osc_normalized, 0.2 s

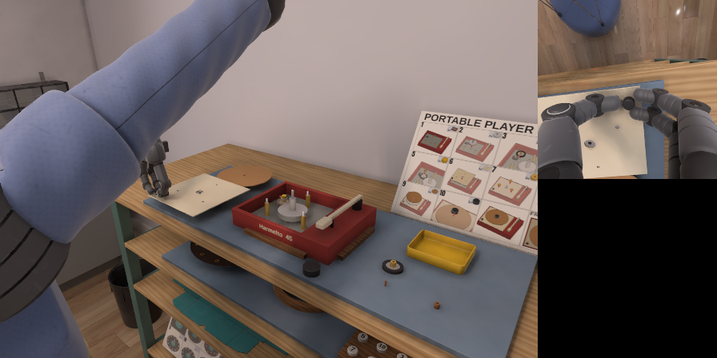R 569 255 51, -1 0 -100, 21 98 0, 14, tips 0 -21 159, 15 17 160, -15 14 160. Base. Camera 29 -657 506, 69 61 -39, 65 -76 -3

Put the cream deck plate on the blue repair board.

[0.001, -0.003, 0.018, 0.000, 0.000, 0.000, 0.56, 0.000, -0.003, -0.002, 0.000, 0.016, -0.003, 0.000, 0.022, 0.001, 0.000, 0.000, 0.000]
